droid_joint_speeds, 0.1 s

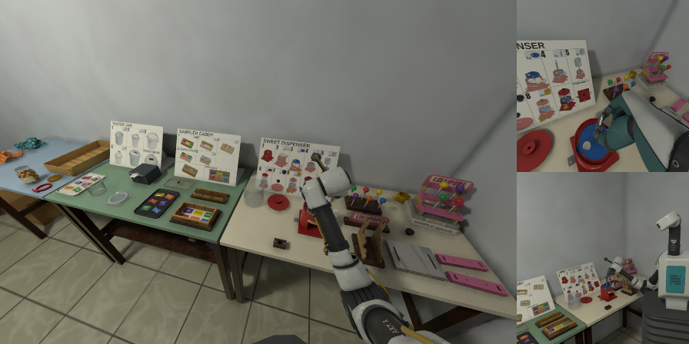R joints 22 24 109 -8 -97 81, 515 -423 205, 44 10 -89, 22 -98 0, 10, tips 16 29 124, 15 64 126, 7 45 63, -10 42 56, -22 42 51. Torso joints 364. Base. Camera 89 -29 681, 78 -22 -59, -27 -96 0

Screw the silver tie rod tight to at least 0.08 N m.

[0.00, 0.72, -0.06, 1.57, 0.40, -1.69, 0.87, 0.000, 0.000, 0.000, 0.000, 0.000, 0.000, 0.000, 0.000, 0.017, 0.005, -0.016, 0.008, 0.005, -0.006, 0.018, 0.000, 0.000, 0.000, 0.00]
